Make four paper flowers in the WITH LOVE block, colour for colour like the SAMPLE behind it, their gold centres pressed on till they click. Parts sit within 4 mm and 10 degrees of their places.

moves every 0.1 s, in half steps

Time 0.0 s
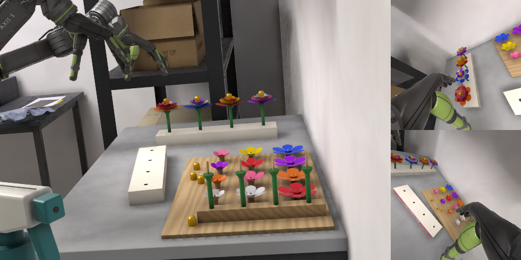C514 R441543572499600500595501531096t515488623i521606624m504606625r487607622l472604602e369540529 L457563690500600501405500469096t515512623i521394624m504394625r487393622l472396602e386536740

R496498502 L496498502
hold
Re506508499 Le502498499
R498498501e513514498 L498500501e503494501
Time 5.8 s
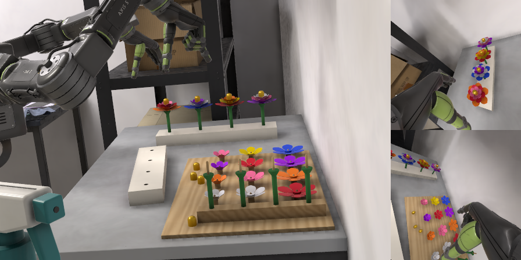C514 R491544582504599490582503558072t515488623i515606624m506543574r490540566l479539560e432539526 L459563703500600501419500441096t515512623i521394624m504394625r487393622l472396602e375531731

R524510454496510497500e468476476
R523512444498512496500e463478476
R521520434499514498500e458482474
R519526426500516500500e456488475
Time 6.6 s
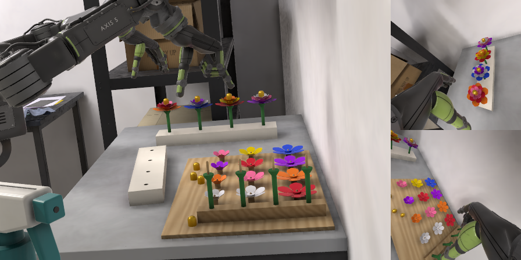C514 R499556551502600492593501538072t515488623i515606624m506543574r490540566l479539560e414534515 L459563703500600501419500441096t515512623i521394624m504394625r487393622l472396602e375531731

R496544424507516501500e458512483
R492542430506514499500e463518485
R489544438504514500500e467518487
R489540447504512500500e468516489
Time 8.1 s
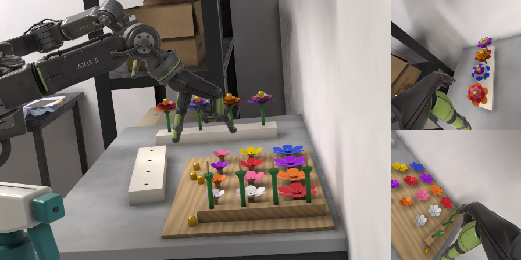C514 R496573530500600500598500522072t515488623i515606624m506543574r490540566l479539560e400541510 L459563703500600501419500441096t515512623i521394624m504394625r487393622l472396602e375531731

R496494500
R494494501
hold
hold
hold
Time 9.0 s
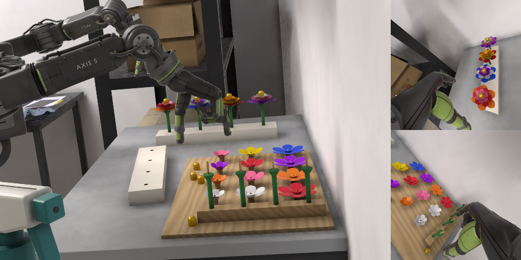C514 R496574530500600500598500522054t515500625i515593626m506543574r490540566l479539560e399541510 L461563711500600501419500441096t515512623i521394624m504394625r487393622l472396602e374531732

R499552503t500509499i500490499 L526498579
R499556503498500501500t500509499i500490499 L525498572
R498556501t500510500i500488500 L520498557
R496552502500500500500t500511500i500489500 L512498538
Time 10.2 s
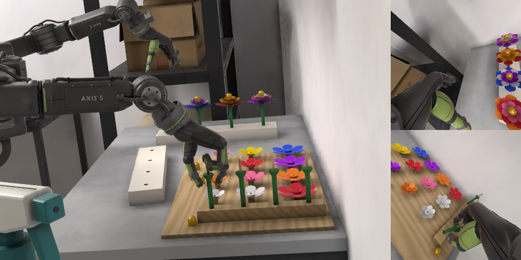C514 R496598531500600500598500522017t515525624i516569625m506543574r490540566l479539559e399542510 L468563729500600501419500441096t515512623i521394624m504394625r487393622l472396602e374532732

hold
hold
L496496500
L496494500
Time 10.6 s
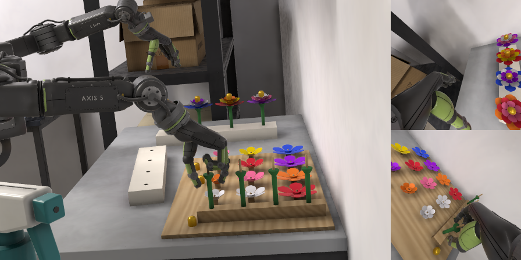C514 R496598531500600500598500522021t515522624i515572625m506544574r490540566l479539560e399542510 L468563729500600501419500441096t515512623i521394624m504394625r487393622l472396602e374532732

hold
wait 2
Rt500506500i500497500
hold
Rt500505500i500497500
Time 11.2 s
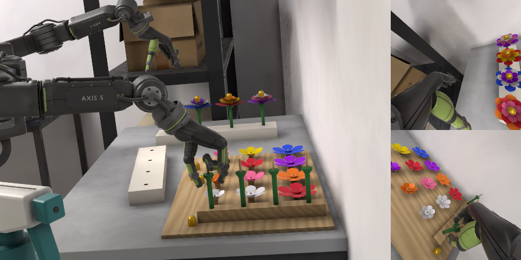C514 R496598531500600500598500522016t515526624i515570625m506543574r490540566l479539560e399542510 L468562729500600501419500441096t515512623i521394624m504394625r487393622l472396602e374532732

Rt500504500i500497500
Rt500504500i500497500
Rt500504500i500497500
Rt500504500i500497500
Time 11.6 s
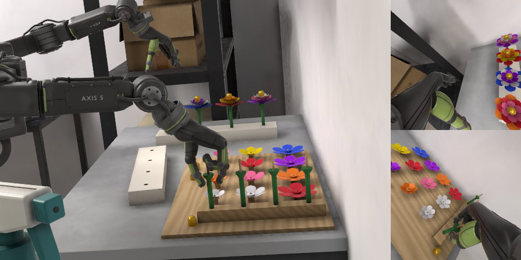C514 R496598531500600500598500522009t515531624i516567625m506543574r490540566l479539560e399542510 L468562729500600501419500441096t515512623i521394624m504394625r487393622l472396602e374532732

Rt500504500i500497500
Rt500504500i500497500
Rt499504500i499502500
Rt499504500
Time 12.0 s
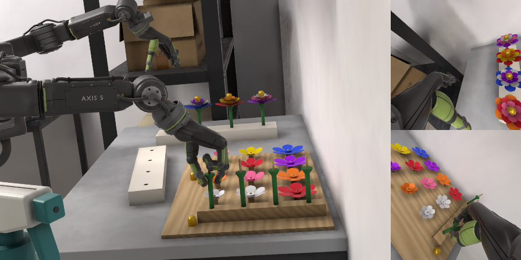C514 R496598531500600500598500522003t515536624i515565625m506543574r490540566l479539560e399542510 L468562729500600501419500441096t515512623i521394624m504394625r487393622l472396602e374532732

Rt500504500
Rt500504500
hold
Rt501504498i501496499m500500499r500500499l500500499
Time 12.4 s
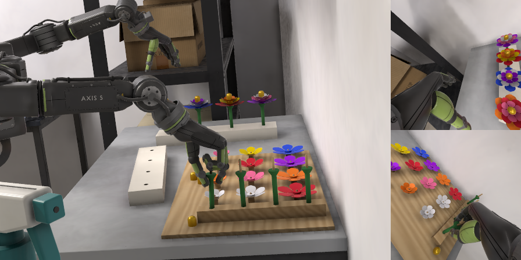C514 R496598530500600500598500522001t515539625i515567625m506544574r490540566l479539560e399542510 L468562729500600501419500441096t515512623i521394624m504394625r487393622l472396602e374532732

Rt501505498i501495499m500500497r500500497l501500497
Rt501505498i501495499
Rm500500497r500500497l501500497
Rm500500497r500500497
Rm500500497l500501498
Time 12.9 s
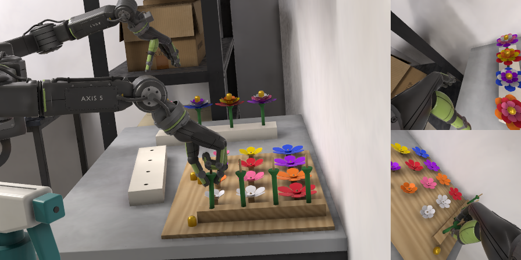C514 R496598530500600500598500522000t515540624i516562624m506544570r490540562l479539556e399542510 L468562728500600501419500441096t515512623i521394624m504394625r487393622l472396602e374532732

R498484501m500500497r500501498e499510498
R498462501l500501499e499508498
R496446511m500500498r500501499l500501499e500496500 Le501498497
R488444526t500502499i500499500r499501499e500490500
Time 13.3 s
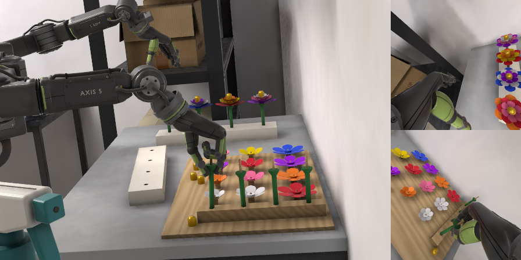C514 R496592531500600500598500522000t515541624i516563624m506544567r490541560l479540554e398542510 L468562728500600501419500441096t515512623i521394624m504394625r487393622l472396602e374531732

R481458552m500500501e500494500
R475476580t500502500i500498500r500501500
R470492597500498500500l500499501
R469498603r500500501
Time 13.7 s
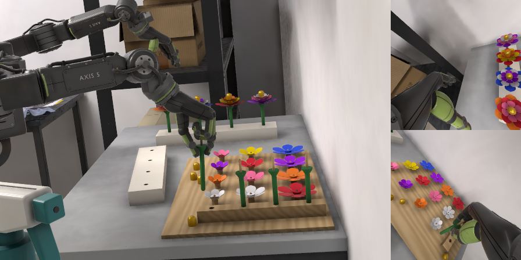C514 R491586547500600499597500522000t515541624i516564625m507544568r490542560l478541554e398540510 L468562729500600501419500441096t515512623i521394624m504394625r487393622l472396602e374531732

R469496603502498499500i500497499
R466496602502496499500t500503499i500496499e529504508
R467496604e536504509
R469496603t500504499i500495499r500500499l501501499e550504515
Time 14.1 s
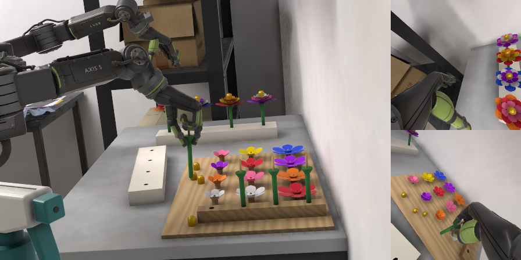C514 R485586569500600500597500524000t515541624i516564625m507544568r490541561l478540555e404540511 L468563729500600501419500441096t515512623i521394624m504394625r487393622l472396602e374531732

R468496601501498502500m500500499e555504517
R469496603501496502500e566504525
R469496603r500501499e573506530
R467496604500498500500
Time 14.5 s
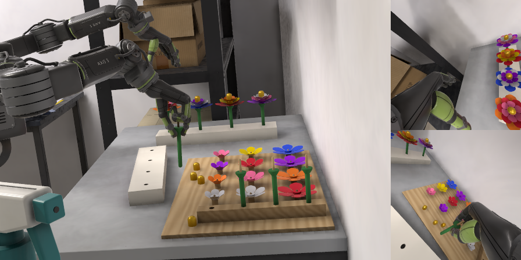C514 R478586591499600500597501526000t515541624i515563625m507544567r490541560l479541554e418541517 L468562729500600501419500441096t515512623i521394624m504394625r487393622l472396602e374531732

R467494604502496499500
R466496602
R468496601500498500500
R466496602500498500500
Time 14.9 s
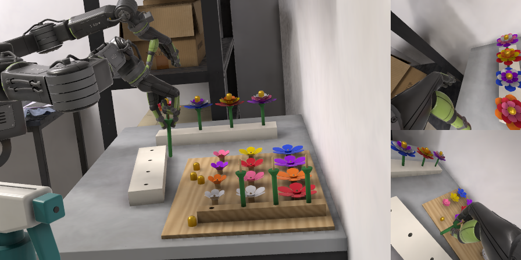C514 R471585613500600500596500528000t515541624i515563625m507544567r490542559l479541554e437543530 L468562729500600501419500441096t515512623i521394624m504394625r487393622l472396602e374531732

R467496604500498500500
R467496604500498500500e579504604
R468496601500498500500i501496499
R469496598500498500500t500503499i501497499
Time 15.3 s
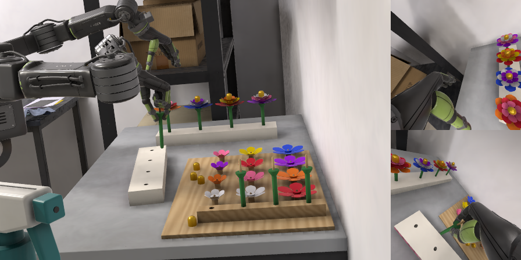C514 R465585635500600500596500529000t515541624i515563625m507544567r490542559l479541554e454544552 L468563729500600501419500441096t515512623i521394624m504394625r487393622l472396602e374531732

R470496587m500500501r500499501
R475498566502498499500
R484498539l500499501
R492498515
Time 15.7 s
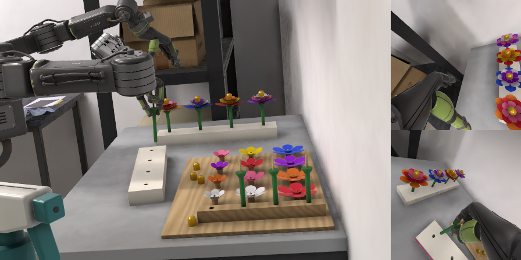C514 R460585650500600500595500530000t515541624i516563625m507544567r490541560l479541554e460545569 L468563729500600500419500441096t515512623i521394624m504394625r487393622l472396602e374531732

hold
hold
hold
hold
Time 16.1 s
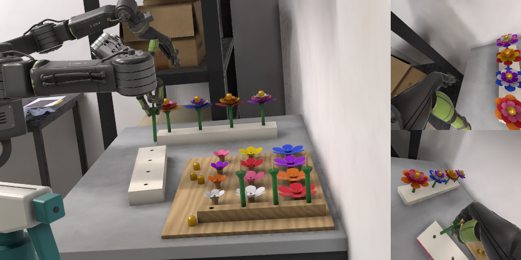C514 R460585650500600501595500530000t515541624i516563625m507544567r490541560l478540555e460545570 L468562728500600501419500441096t515512623i521394624m504394625r487393622l472396602e374531732

R488506504500500496500
R479514504501500493500
R475516504501500493500
R475516504501500493500
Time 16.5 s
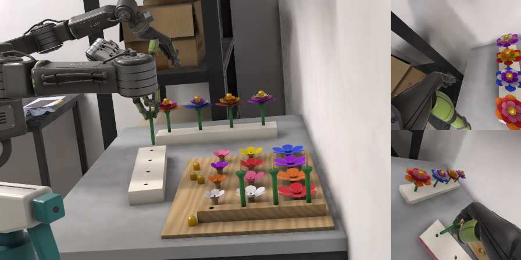C514 R457587651504600501595496530000t515541624i516563625m507544567r490541560l478540555e460547572 L468562729500600501419500441096t515512623i521394624m504394625r487393622l472396602e374531732

R484516504502500495500
R492514502
R497512499e499502498
R497510499e499500498
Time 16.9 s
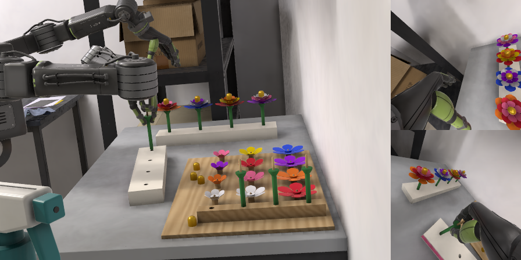C514 R455591651506600502595494530000t515541624i516563625m507544567r490541560l478540555e461549573 L468562729500600501419500441096t515512623i521394624m504394625r487393622l472396602e374531732

R498506501
hold
hold
hold
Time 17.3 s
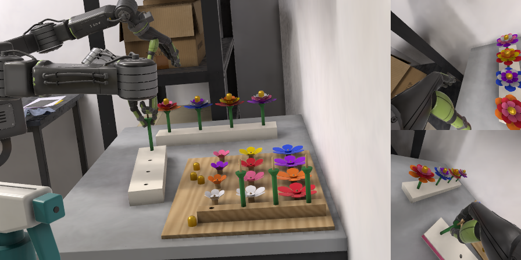C514 R455592651506600502595494530000t515541624i516563625m507544567r490541560l478540555e461549573 L468563729500600501419500441096t515512623i521394624m504394625r487393622l472396602e374531732

R497508499
R497520499
R497524499
R497522499
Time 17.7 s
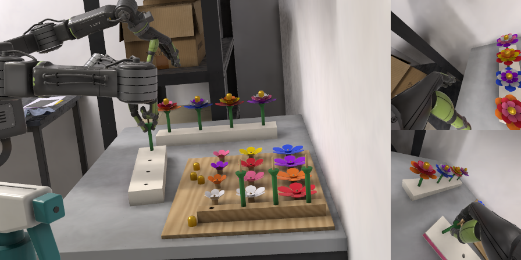C514 R455597651506600502595494530000t515541624i516563625m507544567r490541560l478540555e460551572 L468562729500600501419500441096t515512623i521394624m504394625r487393622l472396602e374531732

R497512499
R498502501
hold
hold
Rt500502500
